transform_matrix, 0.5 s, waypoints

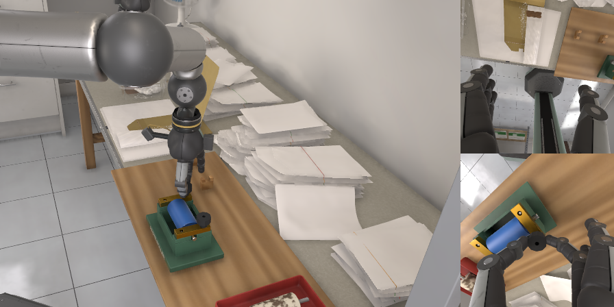R 520 -238 115, -1 -1 -100, 58 81 -1, 23, tips 0 -21 144, 23 78 145, 0 19 146, -23 78 145. L 543 133 320, 0 0 -100, 0 -100 0, 126, tips 0 76 145, 23 -74 147, 0 -74 147, -23 -74 147. Base. Camera 174 -1005 726, 43 73 -53, 88 -48 6
right matrix: -0.815 0.580 -0.011 0.520 0.580 0.815 -0.010 -0.238 0.003 -0.015 -1.000 0.115; gripper: 0.023; thumb: 0.000 -0.021 0.144; index: 0.023 0.078 0.145; middle: 0.000 0.019 0.146; ring: -0.023 0.078 0.145
left matrix: 1.000 0.000 -0.002 0.543 0.000 -1.000 0.001 0.133 -0.002 -0.001 -1.000 0.320; gripper: 0.126; thumb: 0.000 0.076 0.145; index: 0.023 -0.074 0.147; middle: 0.000 -0.074 0.147; ring: -0.023 -0.074 0.147
base: 0.000 0.000 0.000

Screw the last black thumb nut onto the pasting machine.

right matrix: 0.011 1.000 -0.004 0.521 1.000 -0.011 -0.013 -0.239 -0.013 -0.004 -1.000 0.116; gripper: 0.009; thumb: 0.000 -0.020 0.143; middle: 0.000 0.017 0.145
left matrix: 1.000 0.000 -0.002 0.544 0.000 -1.000 0.001 0.133 -0.002 -0.001 -1.000 0.320
